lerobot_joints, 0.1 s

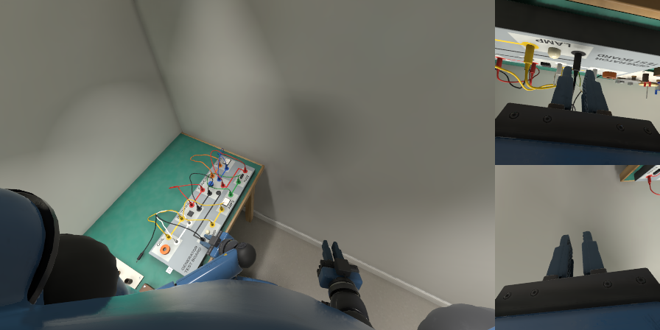R joints 0 -62 144 -1 -21 1, 283 -216 274, 87 0 -49, 0 100 0, 18. L joints -49 -18 97 -45 -108 118, 283 211 82, 24 76 -60, -95 31 2, 18. Torso joints 824. Base. Camera 101 11 919, 57 9 -82, 16 -99 0
{"right_j1.pos": -0.4, "right_j2.pos": -61.6, "right_j3.pos": 143.7, "right_j4.pos": -0.9, "right_j5.pos": -21.3, "right_j6.pos": 1.0, "right_grip.pos": 20, "left_j1.pos": -49.3, "left_j2.pos": -17.7, "left_j3.pos": 97.1, "left_j4.pos": -45.3, "left_j5.pos": -107.9, "left_j6.pos": 117.7, "left_grip.pos": 20, "t1.pos": 824.2, "forward.pos": 0.0, "left.pos": 0.0, "turn_left.pos": 0.0}

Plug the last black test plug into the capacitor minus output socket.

{"right_j1.pos": -0.8, "right_j2.pos": -61.6, "right_j3.pos": 143.8, "right_j4.pos": -1.9, "right_j5.pos": -21.2, "right_j6.pos": 2.1, "right_grip.pos": 20, "left_j1.pos": -47.4, "left_j2.pos": -19.6, "left_j3.pos": 105.3, "left_j4.pos": -44.1, "left_j5.pos": -112.2, "left_j6.pos": 106.4, "left_grip.pos": 20, "t1.pos": 824.1, "forward.pos": 0.2, "left.pos": 0.0, "turn_left.pos": 0.0}
